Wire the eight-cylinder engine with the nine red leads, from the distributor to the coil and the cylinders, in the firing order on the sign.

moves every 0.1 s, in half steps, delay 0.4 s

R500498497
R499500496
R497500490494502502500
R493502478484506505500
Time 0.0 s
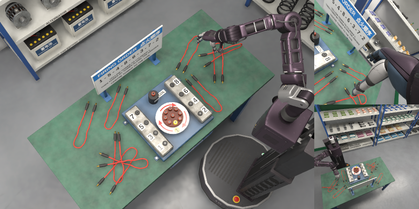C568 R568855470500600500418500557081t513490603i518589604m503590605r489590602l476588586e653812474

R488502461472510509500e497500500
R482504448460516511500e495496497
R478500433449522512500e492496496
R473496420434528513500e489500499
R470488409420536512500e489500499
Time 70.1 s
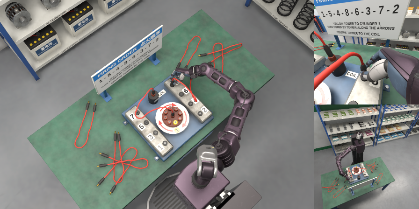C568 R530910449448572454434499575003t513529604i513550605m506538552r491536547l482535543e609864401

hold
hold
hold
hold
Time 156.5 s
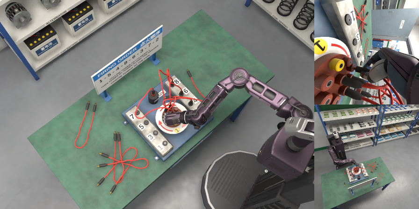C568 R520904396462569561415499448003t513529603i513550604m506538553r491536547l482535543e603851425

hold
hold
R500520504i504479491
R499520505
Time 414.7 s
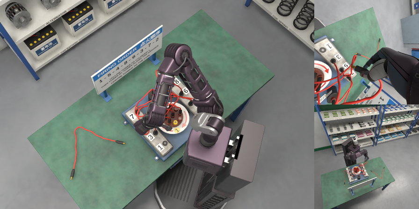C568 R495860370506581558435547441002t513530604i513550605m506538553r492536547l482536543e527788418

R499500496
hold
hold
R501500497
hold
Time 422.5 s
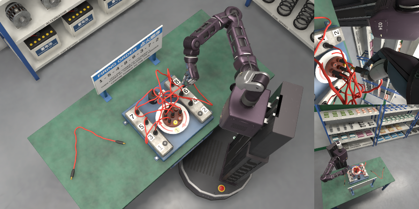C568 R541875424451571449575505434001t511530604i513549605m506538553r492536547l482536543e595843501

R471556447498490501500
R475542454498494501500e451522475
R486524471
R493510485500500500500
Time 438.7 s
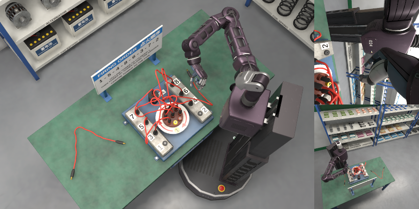C568 R556860418469571437587495451015t512520604i513558605m506537562r492534556l482532550e594838500

hold
hold
hold
hold
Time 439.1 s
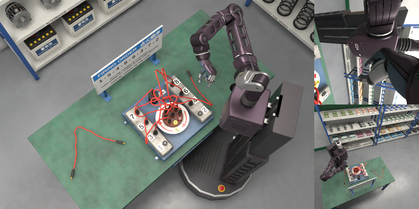C568 R562849416469571437587495452015t512520604i513558605m506537562r492534556l482532550e596834500

hold
R498498497
hold
hold
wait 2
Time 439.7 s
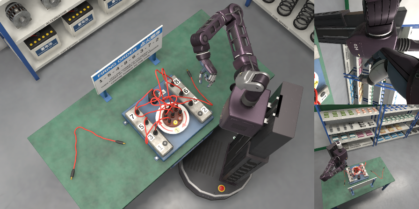C568 R562849416469571436587495452015t512520604i513558605m506537562r492534556l482532550e596834500

B501505497
B503513492
B506522485
B509531479
B511539473
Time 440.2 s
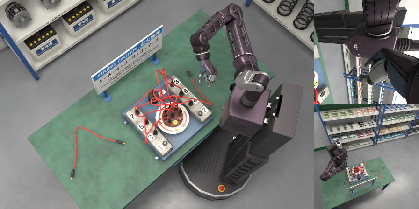C568 R562848416469571436587495452015t512520604i513558605m506537562r492534556l482532550e596833500

B513547468
B515554463
B517560459
B519564456
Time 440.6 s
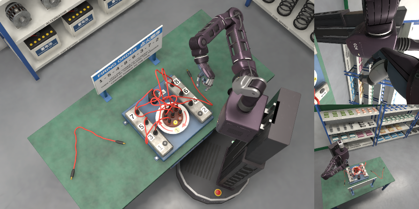C568 R557848409466571438584495447015t512520604i513558605m506537562r492534556l482532550e595833490

B520567455
B521570452
B520570452
B520571451
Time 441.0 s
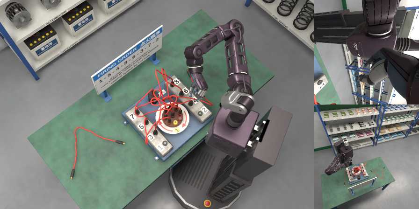C568 R546848395459571443578495438015t512520604i513558605m506537562r492534556l482532550e594833472

B520569453
B520567454
B519562457
B517558460
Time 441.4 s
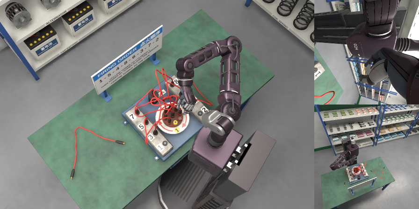C568 R531848380451571449569495428015t512520604i513558605m506537562r492534556l482532550e589833449

B515552465
B512545470
B510537475
B508529480
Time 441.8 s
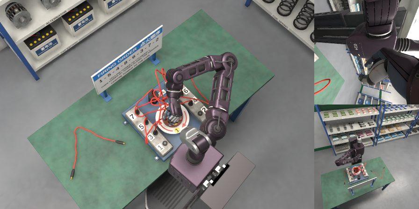C568 R516848368445571455559495419015t512520604i513558605m506537562r492534556l482532550e582834430

B505520486
B502510493
hold
hold
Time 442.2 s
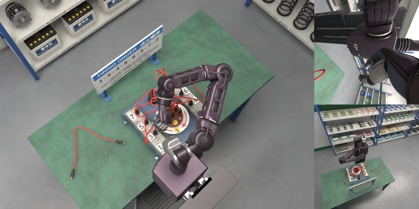C568 R505848362442571459553495415015t512520604i513558605m506537562r492534556l482532550e576834418

hold
hold
hold
hold
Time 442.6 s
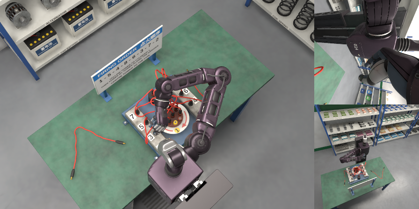C568 R504848361441571460552495415015t512520604i513558605m506537562r492534556l482532550e575834417

hold
hold
E490497
E466491
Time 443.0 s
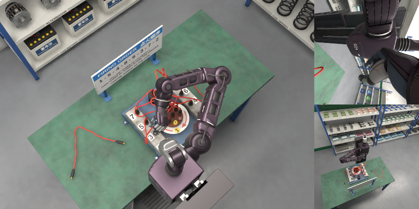C568 R504848361442571460552495415015t512520604i513558605m506537562r492534556l482532550e575833417

E432482
E399474
E379469
E377469
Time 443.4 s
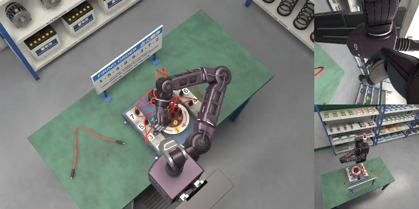C568 R504848361442571460552495415015t512520604i513558605m506537562r492534556l482532550e575833417

E394473
E427482
hold
hold
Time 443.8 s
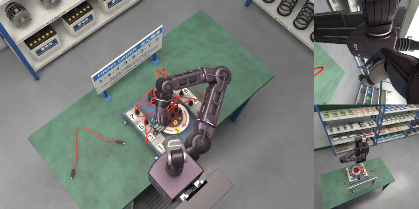C568 R504848361442571460552495415015t512520604i513558605m506537562r492534556l482532550e575833417

hold
hold
hold
hold
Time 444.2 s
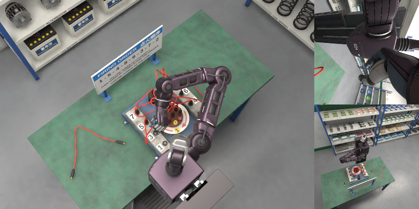C568 R504848361442571460552495415015t512520604i513558605m506537562r492534556l482532550e575833417

R495480514495506503500
R494458534488514509500
R493432560480524518500e534528489
R491418579474530521500e531550494
R494424599471540524500e533560492
R496442613471546522500e545550482
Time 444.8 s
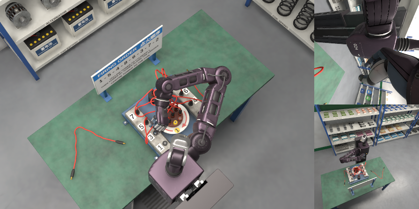C568 R504846362440569460550493414015t512520604i513558605m506537562r492534556l482532550e577834416

R504472621474552519500
R512496619477554514500
R519516605482550509500
R521528588487544505500
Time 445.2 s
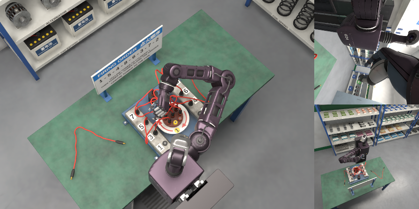C568 R502832379423553465532484407015t512520604i513558605m506537562r492534556l482532550e584843414

R519532576492538502500
R516530560494530500500
R514528546495524497500
R511528536497518497500e522494480
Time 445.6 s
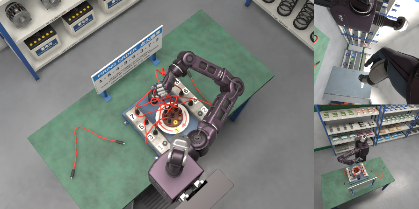C568 R504831401411542485502471404015t512520604i513558605m506537562r492534556l482532550e596847407

R512526532498516499500
R512526530498516499500
R515526533498518499500
R522538546497524497500
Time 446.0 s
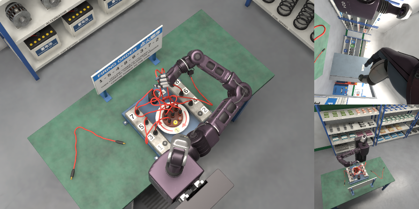C568 R508837413409542501484467407015t512520604i513558605m506537562r492534556l482532550e602846402

R537562565496532493500
R549584576495540489500e510578466
R557594578498542486500e515562461
R560596573500540484500
